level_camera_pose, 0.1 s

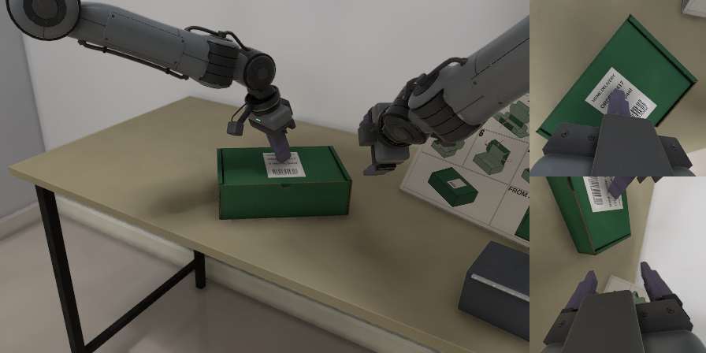R 203 358 831, -8 60 80, -6 -80 60, 80. L 47 426 946, 32 93 21, 58 -2 -81, 0. Base. Camera 522, 1 45 89, 100 -2 0
R551589458492560580494420560080 L512607486532593521558498419000 B500500500

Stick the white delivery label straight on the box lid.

R551589457 L512605485532593521558499419001
